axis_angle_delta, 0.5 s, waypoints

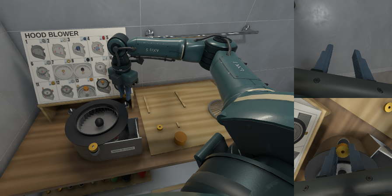R 488 -261 962, 0 1 -100, -96 -28 0, 24. L -144 375 396, -42 -10 -90, -75 59 29, 41. Base. Head -40 40. Camera 95 -54 1313, 59 -49 -64, -64 -77 0

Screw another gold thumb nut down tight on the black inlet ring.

right position: -0.2 0.6 -1.0; gripper: 1.4
left position: 0.0 0.0 0.0
base: 0.0 0.0 0.0
